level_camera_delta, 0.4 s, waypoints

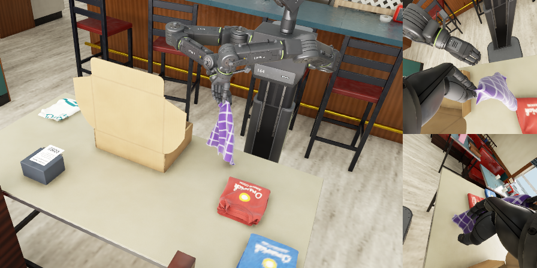R 172 800 1368, 0 100 0, 56 0 -83, 45, tips 13 11 105, 17 68 106, 4 68 105, -10 69 102, -23 70 91. L 152 693 1227, 6 93 -37, 16 -37 -91, 0, tips 11 -31 105, 17 -41 105, 2 -42 106, -10 -38 102, -23 -40 92. Base. Camera 1031, 5 58 82, 100 -9 0

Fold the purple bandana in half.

R500500500500500500501t500500500i501500500m499500500r500500500l500500500 L501500500t505476490i499513494m502508495l500499500 B500500500
